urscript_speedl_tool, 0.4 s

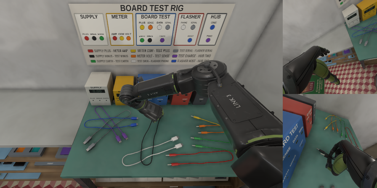R 67 541 430, 8 95 29, 95 1 -30, 0, tips 18 35 106, 19 54 108, 7 45 63, -10 43 56, -22 42 51. L -408 328 105, 1 100 0, 32 0 -95, 96, tips 15 12 123, 21 -106 124, 4 -106 125, -13 -107 122, -28 -104 102. Base. Head -19 42. Camera 586, 0 67 74, 100 0 0

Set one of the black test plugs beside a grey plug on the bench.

speedl(in_tool([-0.090, -0.067, -0.112, 0.56, -0.26, -0.67]), a=5) # right
rq_move(254) # right
set_thumb([0.002, 0.012, -0.009]) # right
set_index([0.003, -0.012, -0.009]) # right
set_middle([0.000, 0.000, 0.000]) # right
set_ring([0.000, 0.000, 0.000]) # right
set_little([0.000, 0.000, 0.000]) # right
speedl(in_tool([0.000, 0.001, 0.000, 0.00, 0.00, 0.00]), a=5) # left
rq_move(0) # left
set_thumb([0.000, 0.000, 0.000]) # left
set_index([0.000, 0.000, 0.000]) # left
set_middle([0.000, 0.000, 0.000]) # left
set_ring([0.000, 0.000, 0.000]) # left
set_little([0.000, 0.000, 0.000]) # left
set_base([0.000, 0.000, 0.000])
set_head([0.00, 0.00])
